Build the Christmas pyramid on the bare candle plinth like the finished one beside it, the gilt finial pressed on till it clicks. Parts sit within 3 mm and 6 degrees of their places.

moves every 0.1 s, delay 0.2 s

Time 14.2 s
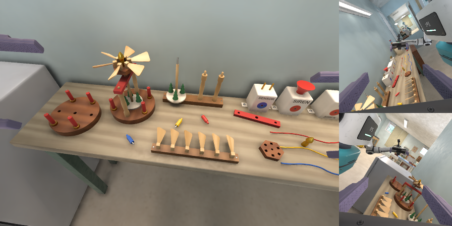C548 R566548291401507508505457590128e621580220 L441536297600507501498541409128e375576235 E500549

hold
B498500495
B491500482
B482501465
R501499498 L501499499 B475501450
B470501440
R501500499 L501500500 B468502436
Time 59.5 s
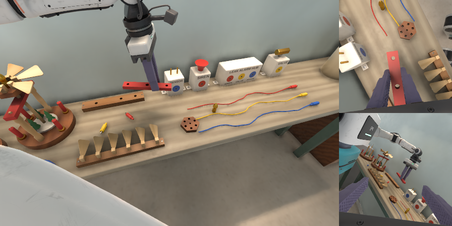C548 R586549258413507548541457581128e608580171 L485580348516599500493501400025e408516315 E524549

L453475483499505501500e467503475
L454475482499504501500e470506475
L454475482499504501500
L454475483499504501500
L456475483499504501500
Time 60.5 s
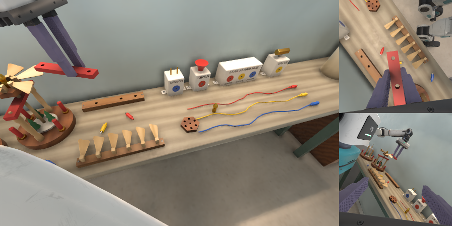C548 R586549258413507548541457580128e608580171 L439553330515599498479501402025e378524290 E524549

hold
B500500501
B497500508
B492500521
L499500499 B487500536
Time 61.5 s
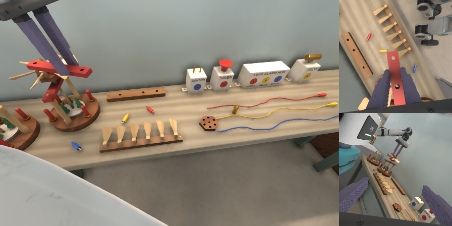C548 R586549258413507548541457581128e608580173 L437552329514599497479500402025e375524285 E524549

B476498568
B479499561
B482499552
B486499540
B491500526
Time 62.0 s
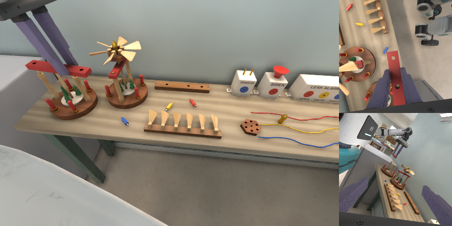C548 R586549258413507548541457581128e608580172 L437552329515599498479501402025e376524287 E524549

R501500499 L501500501 B497500511
L502501502
hold
hold
R500500500
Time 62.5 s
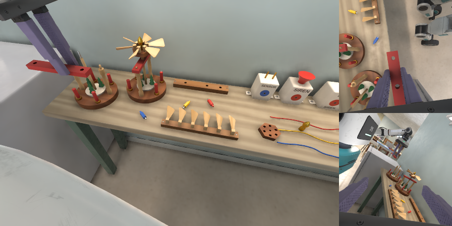C548 R586549258413507548541457581128e608580171 L437552330514599497479500402025e378524290 E524549

hold
hold
hold
L495499515
L490498532
L488498542
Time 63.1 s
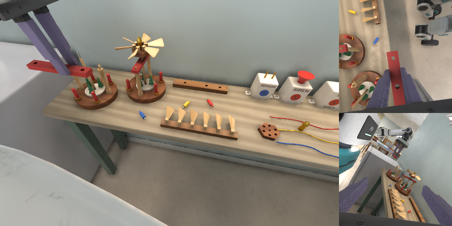C548 R586549258413507548541457581128e608580171 L437552330514599497479500402025e378524290 E524549

L487498546
L484500547
L480502545
L477505540
L478508533
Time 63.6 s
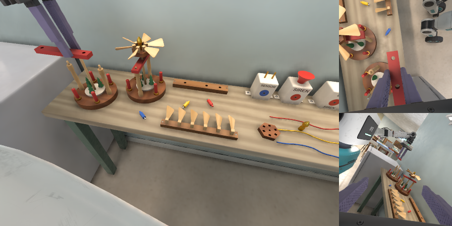C548 R586549258413507548541457580128e608580171 L429551354515599496479499402025e386518299 E524549

L484514521
L491518510
L496512504500501500500
L499504501
L501500500500500500500
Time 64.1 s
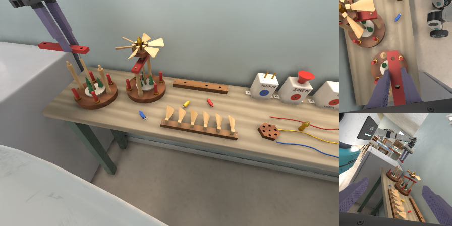C548 R586549258413507548541457581128e608580171 L421558366514599497479500402025e389519302 E524549

hold
L501500502
L506500510e509492506
L512501519
L511505519
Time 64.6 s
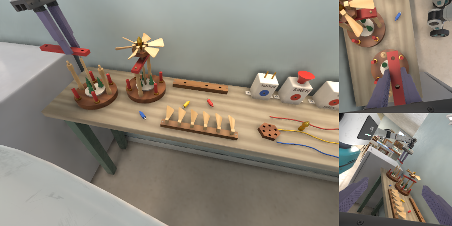C548 R586549258413507548541457581128e608580171 L421558367515599497478500402025e390518303 E524549

L507511513
L503516506
L502518502
L500519500
L499518500
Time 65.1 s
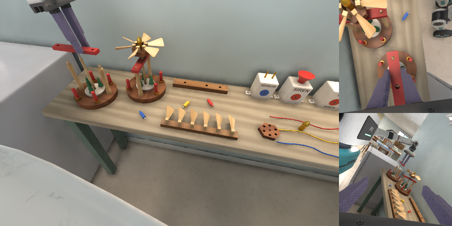C548 R586548258413507548541457580128e608580171 L426563374514599497478500402025e395518307 E524549

L500511500
L500503500
hold
hold
L500506500
